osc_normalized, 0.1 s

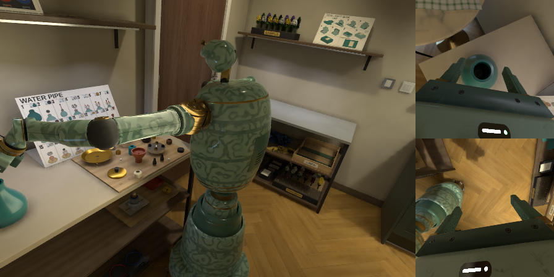R 191 -568 175, 0 0 -100, 0 -100 0, 110. L 511 732 171, 40 47 -79, 76 -65 0, 84. Base. Camera -384 918 716, 44 -78 -44, -83 -54 13

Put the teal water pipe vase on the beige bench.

[0.000, 0.000, 0.000, 0.000, 0.000, 0.000, -1.00, -0.002, -0.001, -0.016, 0.000, 0.000, 0.000, -0.53, 0.000, 0.000, 0.000]
